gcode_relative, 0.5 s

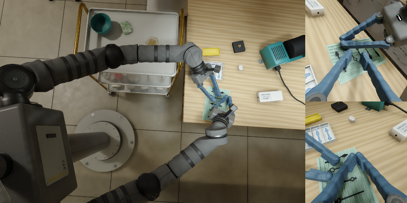R 823 45 23, 58 56 -60, 76 -63 14, 0. L 767 72 34, 37 -78 -50, -84 -51 17, 21. Camera 436 -2 1004, 3 12 -99, 97 -24 0

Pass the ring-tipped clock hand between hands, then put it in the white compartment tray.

T2 G91 G1 X0.7 Y-1.8 Z-1.8 A0.4 B-0.1 C0.0 S9.0
